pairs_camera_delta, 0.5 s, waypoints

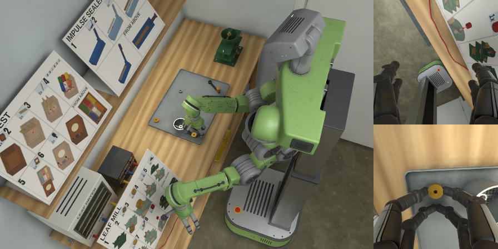R 45 38 1800, 8 51 86, -89 -35 29, 21, tips 18 -19 146, 18 19 146, -18 6 145, -18 -5 145. L -11 373 1453, 8 51 86, -55 -69 46, 126, tips 18 74 147, 18 -74 147, -18 -74 147, -18 74 147. Base. Camera 1580, -8 -51 -85

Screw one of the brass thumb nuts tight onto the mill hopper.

R: position x=-1 y=-7 z=-11 grip=-15 thumb thumb_x=+0 thumb_y=+11 thumb_z=-5 index index_x=+0 index_y=-16 index_z=-6 middle middle_x=+0 middle_y=-14 middle_z=-7 ring ring_x=+0 ring_y=+14 ring_z=-7 | L: position x=+0 y=+0 z=+0 rotation rx=+0.0 ry=-0.1 rz=+0.0 | base forward=+0 left=+0 turn_left=+0.0
